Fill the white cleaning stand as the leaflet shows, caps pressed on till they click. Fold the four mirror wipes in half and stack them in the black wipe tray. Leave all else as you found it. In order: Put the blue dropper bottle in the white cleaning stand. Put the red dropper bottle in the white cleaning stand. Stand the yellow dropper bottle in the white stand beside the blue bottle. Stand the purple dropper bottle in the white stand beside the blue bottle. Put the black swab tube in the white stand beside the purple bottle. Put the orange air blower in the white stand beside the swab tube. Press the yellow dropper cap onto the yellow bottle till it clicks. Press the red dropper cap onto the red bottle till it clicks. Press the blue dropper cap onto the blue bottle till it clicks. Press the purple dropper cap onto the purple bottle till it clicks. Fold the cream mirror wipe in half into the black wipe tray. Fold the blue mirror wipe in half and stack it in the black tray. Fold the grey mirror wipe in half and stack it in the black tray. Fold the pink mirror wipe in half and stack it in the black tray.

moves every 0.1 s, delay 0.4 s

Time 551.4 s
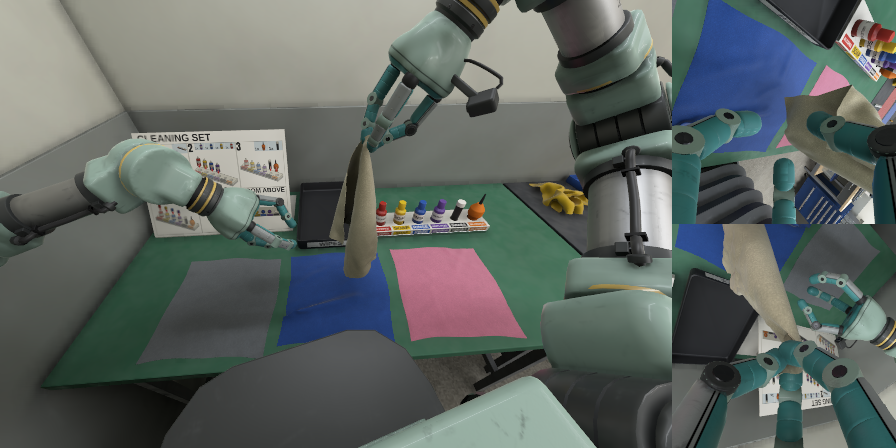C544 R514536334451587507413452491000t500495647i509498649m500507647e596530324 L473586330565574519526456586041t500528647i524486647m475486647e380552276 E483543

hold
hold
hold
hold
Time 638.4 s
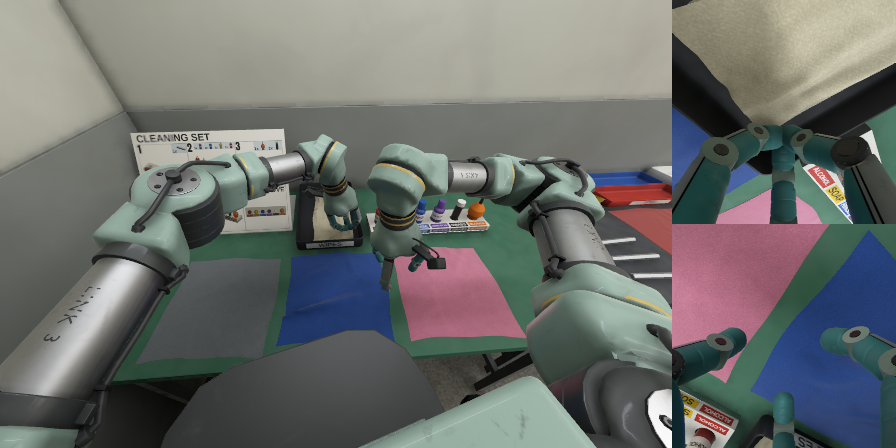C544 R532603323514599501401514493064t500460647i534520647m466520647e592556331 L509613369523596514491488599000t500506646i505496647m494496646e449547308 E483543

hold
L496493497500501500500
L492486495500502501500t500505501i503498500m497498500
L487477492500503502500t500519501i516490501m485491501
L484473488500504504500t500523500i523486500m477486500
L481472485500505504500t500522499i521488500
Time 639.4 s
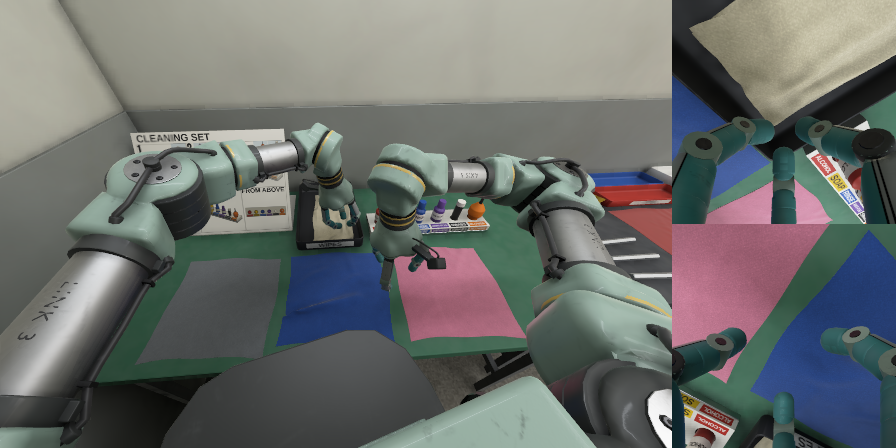C544 R532603323514599501401514493064t500460647i534520647m466520647e592556331 L504605366520597513495488599037t500527646i522486647m478487647e444540307 E483543

L475491466498510509500
L475492463497510509500m500501500
L475494461497510509500t500499501i499501500m501501500
L476496461497510508500
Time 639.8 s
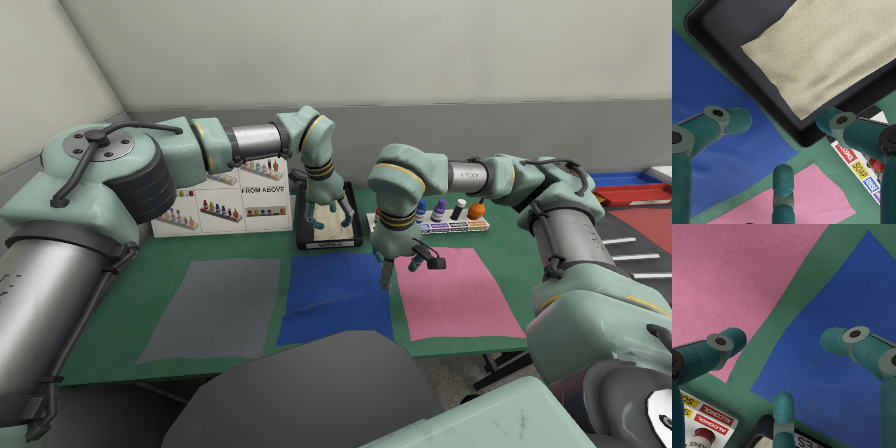C544 R532603323514599501401514493064t500460647i534520647m466520647e592556331 L496599359514599510505489599055t500535646i530481647m470482647e436532304 E483543

L478498462497510508500t500499500
L480501463497510508500
L481505463496509507500
L481510463496509507500
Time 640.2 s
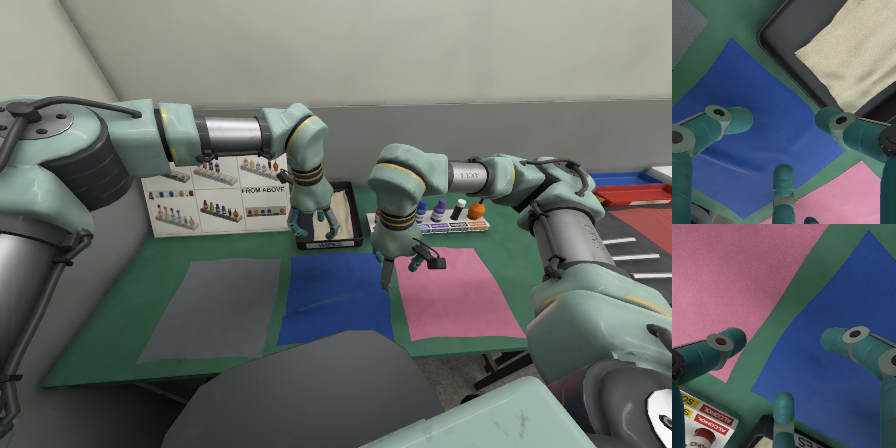C544 R533603323514599501401514493064t500460647i534520647m466520647e592556331 L487597346504600506518493598053t500535647i530482647m470483647e428525300 E483543

L482513463496509507500
L485514467497509506500
L488514471497508505500
L491511477498506504500
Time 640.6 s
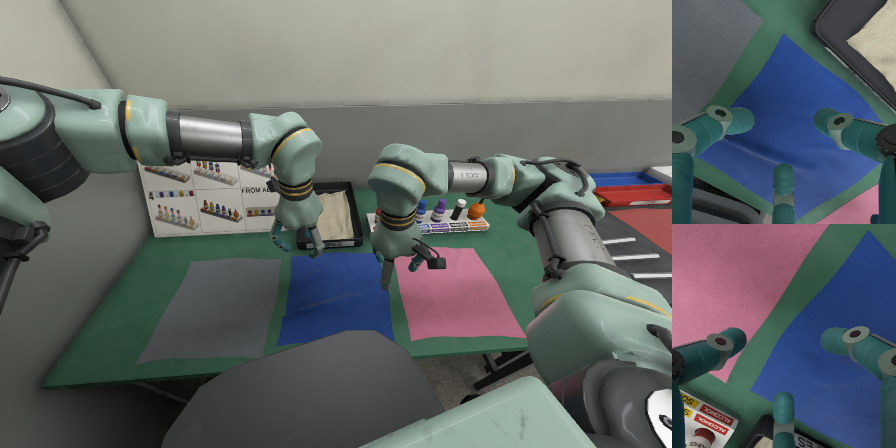C544 R531604322514599501401514492064t500460647i534520647m466520647e591557330 L479599332495600503530499595052t500534646i529483647m471483647e421522296 E483543

L493508483499504503500
L496504490
hold
hold
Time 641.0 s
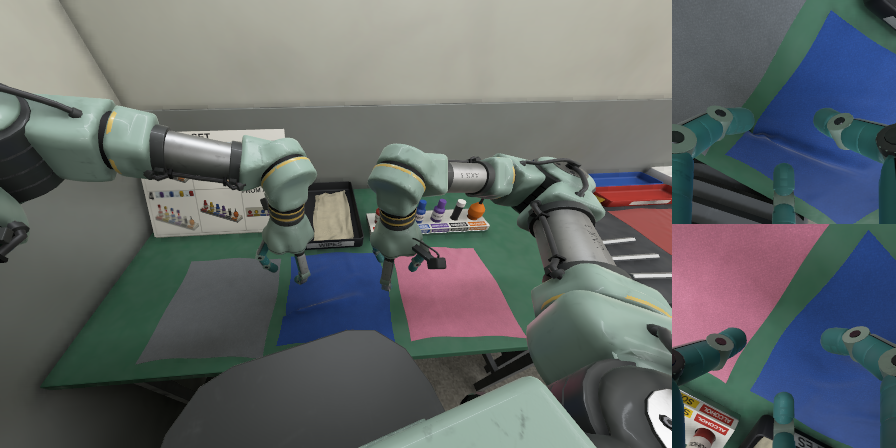C544 R531604322514599501401514492064t500460647i534520647m466520647e591557330 L474604320488599500540505592052t500534646i529483647m471483647e419522295 E483543

hold
R500502499 L499501499
R500505499 L499503499
R500509499 L499507499
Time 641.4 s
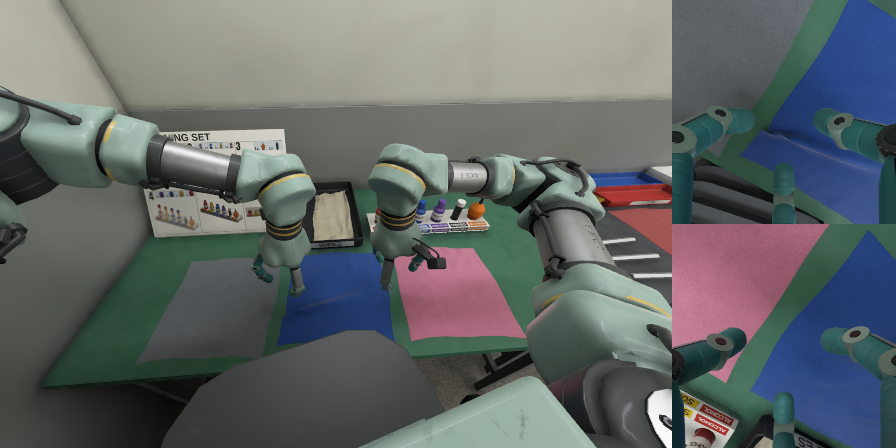C544 R531604322514599501401514492064t500460647i534520647m466520647e591557330 L472606317486599500542506591052t500534646i529483647m471483647e419522295 E483543

R499511499 L499509500
R499514499 L499512500
R500516499 L498513500
R500517499 L498514499
R500517499 L498515499
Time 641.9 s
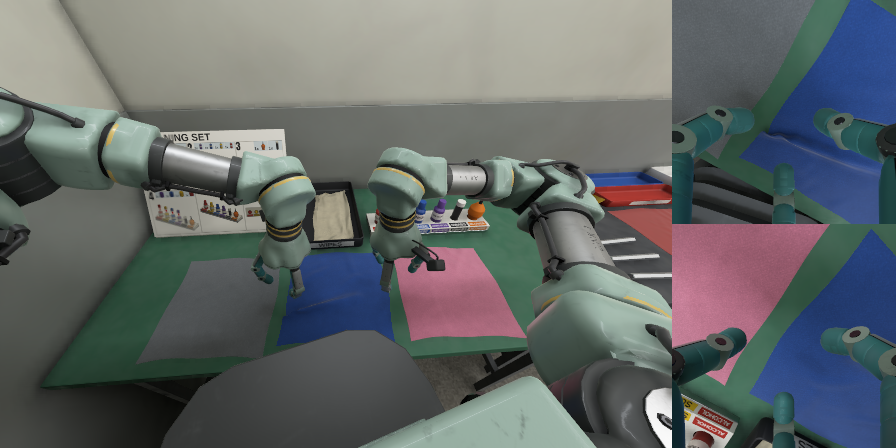C544 R531606322514599501401514492064t500460647i534520647m466520647e591559330 L472608317486599500542506591052t500534646i529483647m471483647e419524296 E483543

R500517499 L499516499
R499516499 L499516499
R500516499 L499515499
R499516499 L499515499500501500500
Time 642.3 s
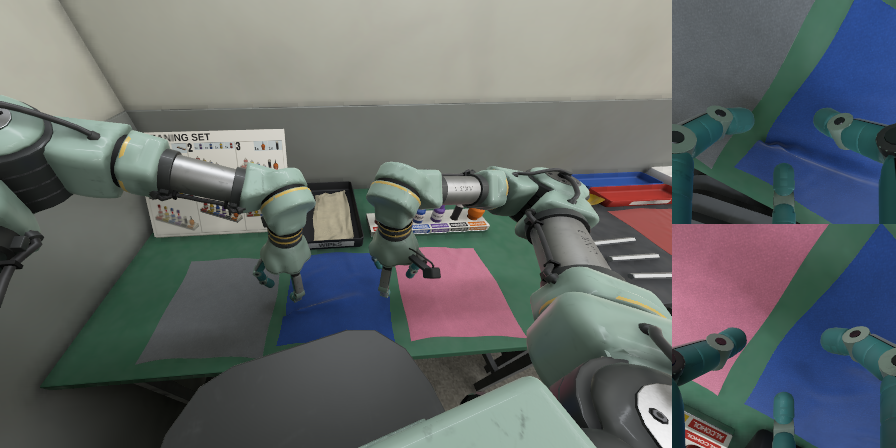C544 R531612322514599501401514492064t500460647i534520647m466520647e592563330 L472613318486599499542506591052t500534646i529483647m471483647e419527297 E483543

R500515499 L499514499
R499512499 L500513499
R500508498 L500510499
R499505498 L500507499
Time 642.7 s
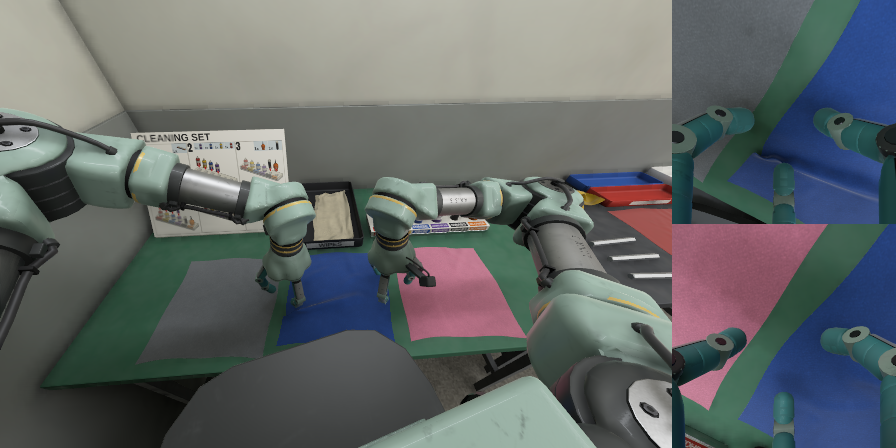C544 R531619322514599501401514492064t500460647i534520647m466520647e592567329 L472619318486599499542506591052t500534646i529483647m471483647e419531298 E483543

R499502499
hold
R500500499 Lm499500500
R500500499
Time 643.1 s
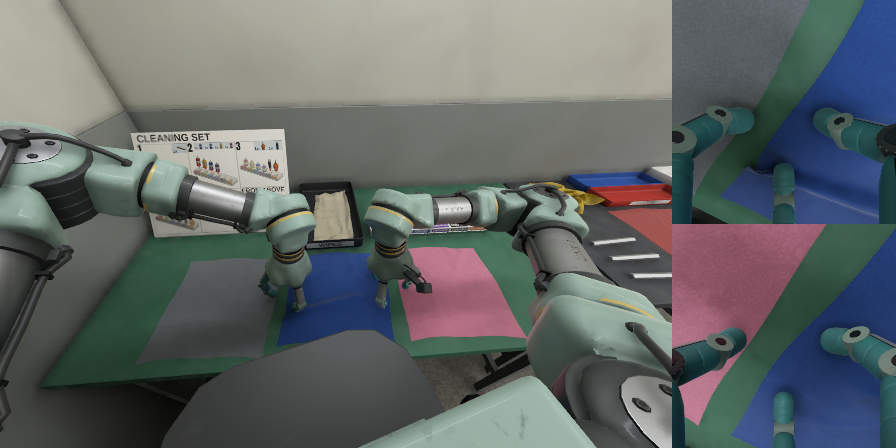C544 R531623322514599501401514492064t500460647i534520647m466520647e592570328 L472624318486599499542506590052t500534646i529483647m471483647e419534299 E483543

hold
Lm499500501
hold
hold
R499500499t500509500i493496500m507496500 Lt500492501i493505500m506504501
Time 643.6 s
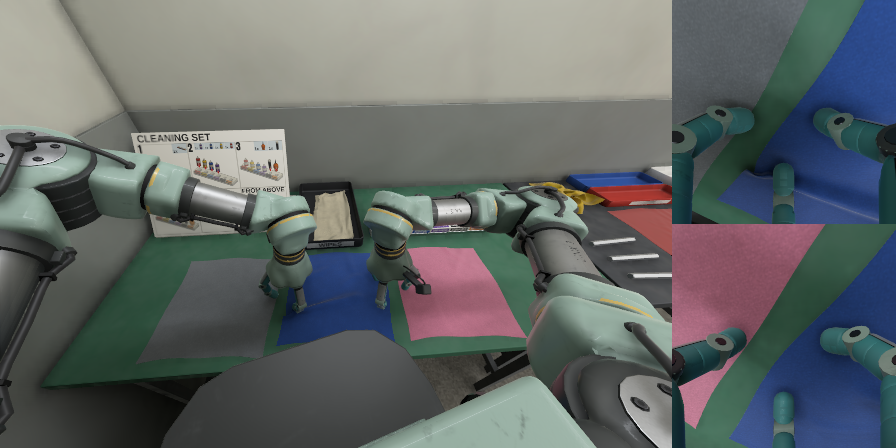C544 R531624323514599501401514492064t500460647i534519646m466520646e593570329 L472624318487599499543506590052t500534646i529483647m471483646e419534300 E483543

Rt500513500i490494500m510494500 Lt500495499i494504498m505503499
R498500499t500513500i489494500m510494500 L500501499t500485495i481511492m519511493
R498500500t500506500i489494500m510494500 Lt500476489i471517483m531519483
R497500500t500506500i495498500m504498500 Lt500476489i472516483m530518482
Ri494498500m504498500 L501499499t500484493i481511489m520512488
R498500499t500501500i496499500m501500500 Lt500514508i513490510m487491509
R497500499t500505498i491497498m507496498 L501499499t500508505i505494506m494495506
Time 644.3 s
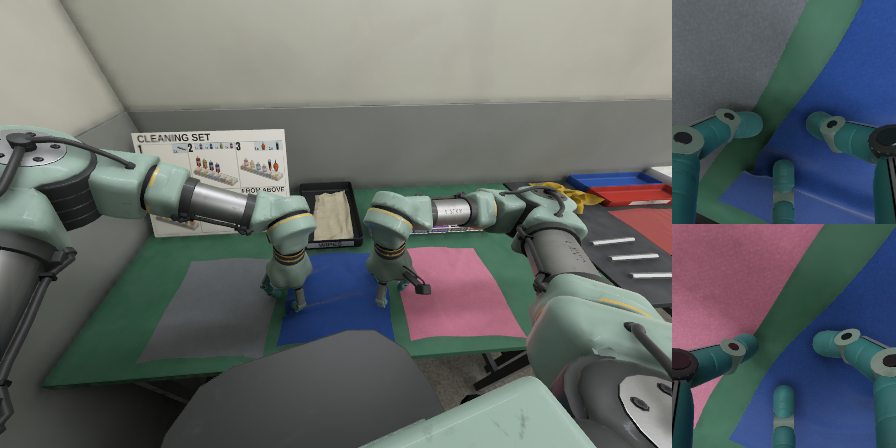C544 R531624323514599501401514492043t500473647i528515647m475514647e592570329 L472624318487599499542506590025t500522644i517491642m483490643e420535300 E483543

Rt500509496i486494495m512493495 L501499499t500505504i503496505m497496505
R497501499t500511495i485493493m514492493 Lt500504502i508495504m492494504
Rt500497501i501501501m496502501 Lt500504502
R498499498t500493503m491505504 L501499498t500505501m493496502
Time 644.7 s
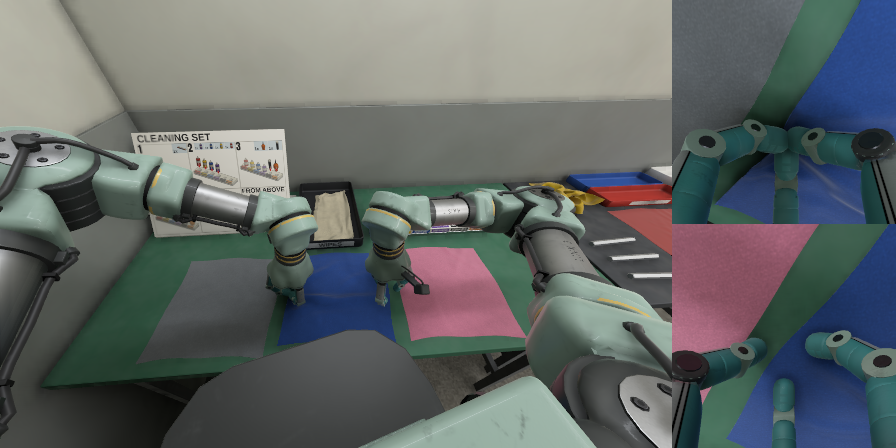C544 R530624322514599501401514492034t500476647i525512647m479512647e591570329 L472624318486599500543506590007t500514643i509496641m491496641e420535300 E483543

Lt500505501m495497502
Lt500504501
R499499499i503502501 Lt500505501m495498502
Ri503502501
